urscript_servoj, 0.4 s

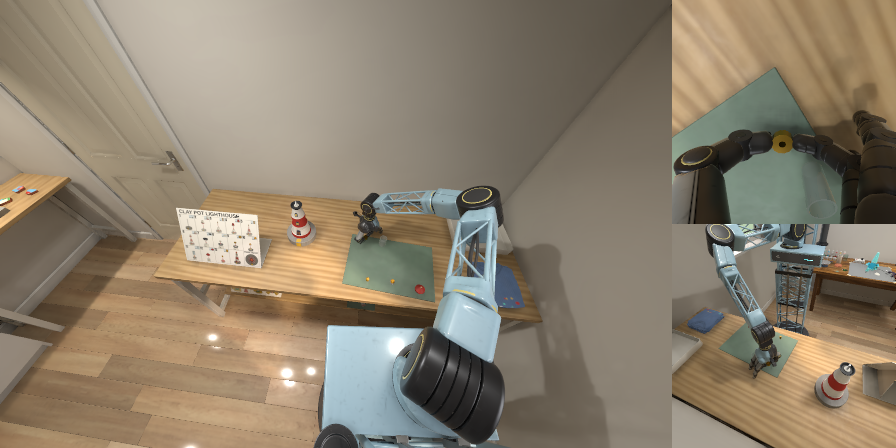R joints 31 89 56 87 94 -57 -80, 762 62 39, -1 0 -100, 70 -71 -1, 21, tips 0 -25 157, 30 98 175, 0 19 160, -30 101 174. Torso joints 742. Camera 16 206 1087, 63 2 -78, 3 -100 0
servoj([0.5440, 1.5486, 0.9818, 1.5222, 1.6394, -0.9874, -1.4045])
rq_move(219)
set_thumb([0.000, -0.025, 0.157])
set_index([0.030, 0.098, 0.175])
set_middle([0.000, 0.019, 0.160])
set_ring([-0.030, 0.101, 0.174])
set_torso([0.742])

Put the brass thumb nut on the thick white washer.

servoj([0.4647, 1.4670, 1.0563, 1.5480, 1.7116, -1.0653, -1.3449])
rq_move(243)
set_thumb([0.000, -0.021, 0.156])
set_index([0.030, 0.095, 0.176])
set_middle([0.000, 0.012, 0.157])
set_ring([-0.030, 0.094, 0.176])
set_torso([0.740])
